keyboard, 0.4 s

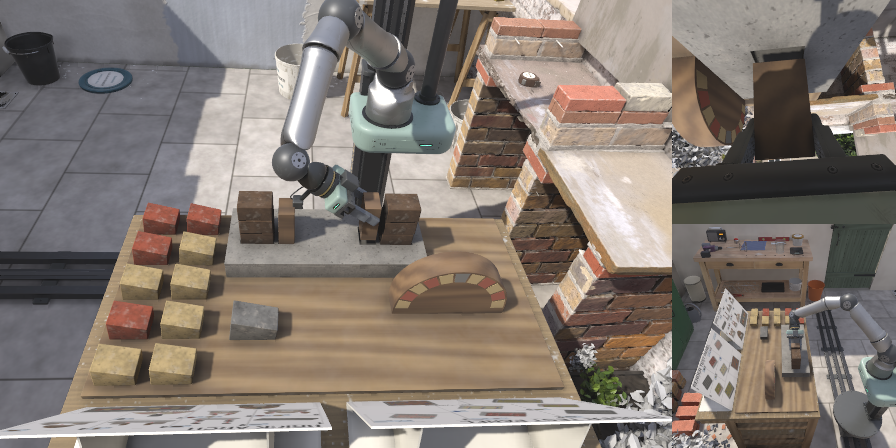R 128 714 775, 81 58 4, -5 0 100, 56. Base. Camera 858, 5 70 71, 100 -7 0

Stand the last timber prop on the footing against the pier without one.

> f16 x10
